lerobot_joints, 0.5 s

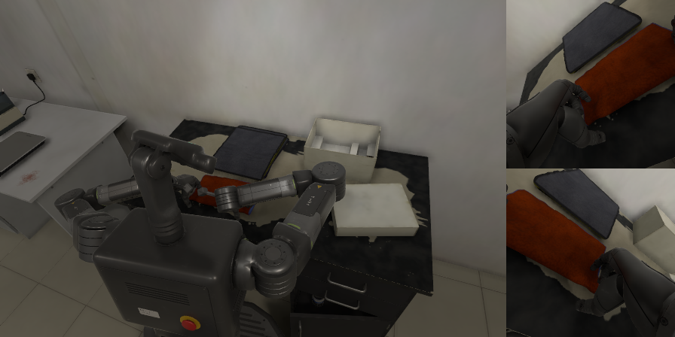R joints 96 22 -97 134 45 -104 118, 396 -33 28, 2 5 -100, 99 -15 1, 43, tips 15 7 125, 15 88 126, 6 43 74, -10 40 65, -22 40 58. L joints 64 58 -60 140 41 -83 66, 425 171 30, 1 -5 -100, -99 14 -2, 43, tips 15 -8 125, 15 -88 126, 6 -43 74, -10 -41 64, -22 -40 58. Torso joints 149. Base. Camera -209 -303 870, 68 23 -70, 22 -97 -10
{"right_j1.pos": 95.8, "right_j2.pos": 22.4, "right_j3.pos": -96.7, "right_j4.pos": 133.7, "right_j5.pos": 44.7, "right_j6.pos": -104.2, "right_j7.pos": 117.8, "right_grip.pos": 45, "right_thumb_x.pos": 15.0, "right_thumb_y.pos": 7.4, "right_thumb_z.pos": 125.1, "right_index_x.pos": 14.7, "right_index_y.pos": 87.7, "right_index_z.pos": 126.1, "right_middle_x.pos": 6.2, "right_middle_y.pos": 43.4, "right_middle_z.pos": 73.9, "right_ring_x.pos": -9.9, "right_ring_y.pos": 39.6, "right_ring_z.pos": 64.7, "right_little_x.pos": -21.6, "right_little_y.pos": 39.8, "right_little_z.pos": 58.3, "left_j1.pos": 63.6, "left_j2.pos": 58.2, "left_j3.pos": -59.9, "left_j4.pos": 140.0, "left_j5.pos": 40.5, "left_j6.pos": -83.4, "left_j7.pos": 65.8, "left_grip.pos": 45, "left_thumb_x.pos": 14.7, "left_thumb_y.pos": -7.6, "left_thumb_z.pos": 125.0, "left_index_x.pos": 14.8, "left_index_y.pos": -87.7, "left_index_z.pos": 126.1, "left_middle_x.pos": 6.4, "left_middle_y.pos": -43.4, "left_middle_z.pos": 73.8, "left_ring_x.pos": -10.0, "left_ring_y.pos": -41.4, "left_ring_z.pos": 63.7, "left_little_x.pos": -21.9, "left_little_y.pos": -39.9, "left_little_z.pos": 57.7, "t1.pos": 149.3, "forward.pos": 0.0, "left.pos": 0.0, "turn_left.pos": 0.0}

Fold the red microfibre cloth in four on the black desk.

{"right_j1.pos": 100.9, "right_j2.pos": 30.9, "right_j3.pos": -94.3, "right_j4.pos": 129.9, "right_j5.pos": 48.1, "right_j6.pos": -84.6, "right_j7.pos": 93.5, "right_grip.pos": 48, "right_thumb_x.pos": 15.0, "right_thumb_y.pos": 4.5, "right_thumb_z.pos": 124.7, "right_index_x.pos": 14.8, "right_index_y.pos": 89.0, "right_index_z.pos": 125.4, "right_middle_x.pos": 6.2, "right_middle_y.pos": 43.5, "right_middle_z.pos": 74.2, "right_ring_x.pos": -9.9, "right_ring_y.pos": 39.7, "right_ring_z.pos": 65.5, "right_little_x.pos": -20.7, "right_little_y.pos": 38.8, "right_little_z.pos": 60.0, "left_j1.pos": 68.5, "left_j2.pos": 59.5, "left_j3.pos": -58.3, "left_j4.pos": 138.3, "left_j5.pos": 51.2, "left_j6.pos": -76.2, "left_j7.pos": 46.4, "left_grip.pos": 49, "left_thumb_x.pos": 14.8, "left_thumb_y.pos": -4.8, "left_thumb_z.pos": 124.6, "left_index_x.pos": 14.9, "left_index_y.pos": -89.0, "left_index_z.pos": 125.4, "left_middle_x.pos": 6.4, "left_middle_y.pos": -43.5, "left_middle_z.pos": 74.1, "left_ring_x.pos": -10.1, "left_ring_y.pos": -40.3, "left_ring_z.pos": 65.5, "left_little_x.pos": -21.4, "left_little_y.pos": -39.9, "left_little_z.pos": 58.7, "t1.pos": 148.9, "forward.pos": 0.0, "left.pos": 0.0, "turn_left.pos": 0.0}
